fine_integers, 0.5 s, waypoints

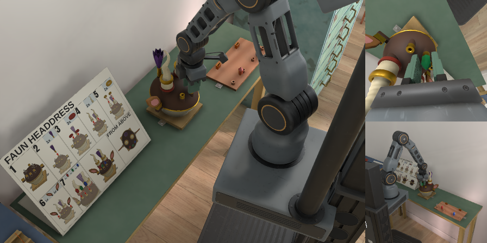R 372 -138 164, 0 0 -100, -74 67 0, 24. Base. Camera 32 754 1152, 24 -58 -78, -92 -38 0
37219,-13842,16368,-12770,28688,21,2427,0,0,0

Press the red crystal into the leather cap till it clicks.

33106,-16708,20836,-13426,28086,162,2888,0,0,-7
